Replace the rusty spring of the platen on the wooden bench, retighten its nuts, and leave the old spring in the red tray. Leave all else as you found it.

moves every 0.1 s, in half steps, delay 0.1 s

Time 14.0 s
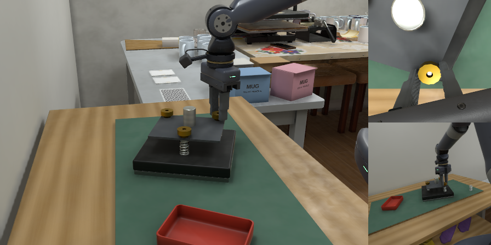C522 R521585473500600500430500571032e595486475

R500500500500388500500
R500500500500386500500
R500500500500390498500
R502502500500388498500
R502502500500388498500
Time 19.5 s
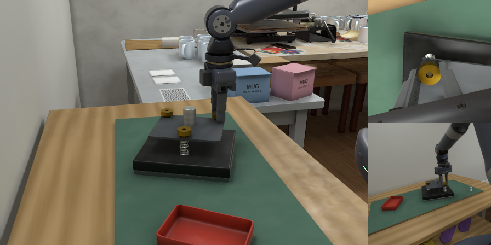C522 R520586473500600500524500403031e594487475

R502498500500454500500
R502498500500412500500
R502498500500392500500
R502498500500390500500
R502498500498390500500
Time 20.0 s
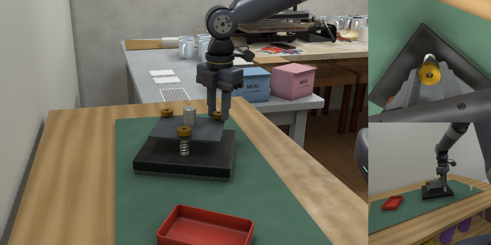C522 R520586472499600500584501445031e595486475

R502498500498388498500
R502498500500390498500
R502498500500388498500
R502500500500388498500
R502500500500388498500
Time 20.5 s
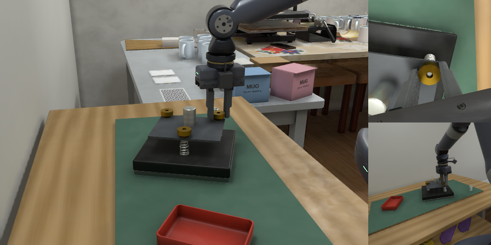C522 R521586472499600500589501545031e595486475

R502500500500388496500
R502500500500388496500
R502500500500388498500
R500500500502386498500
R500500500502386498500
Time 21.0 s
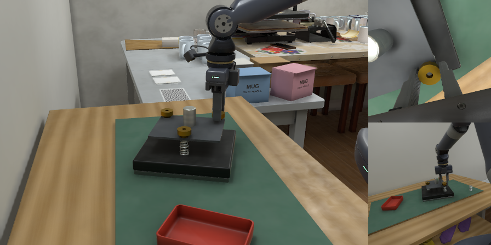C522 R521586473499600499494501600031e595486475

R500500500502390498500
R500500500502390498500
R500500500502388498500
R500500500500388500500
R500500500500386500500
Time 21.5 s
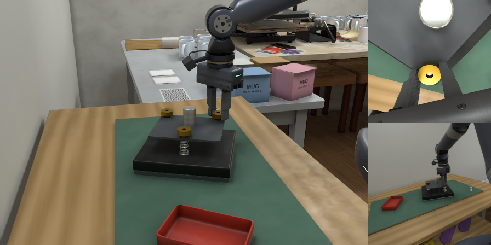C522 R521585473500600500411500546031e595486475

R500500500500388500500
R502500500500388498500
R502500500500388498500
R502500500500386498500
R502500500500388498500
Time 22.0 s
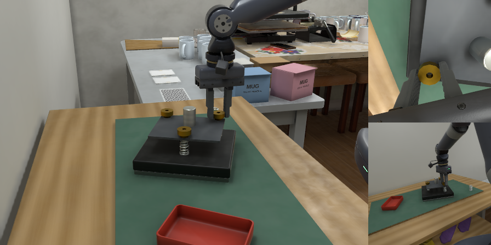C522 R520585473499600500411499454031e595486475

R502500500500390498500
R502500500500390498500
R502500500500396498500
R502500500500432498500
hold
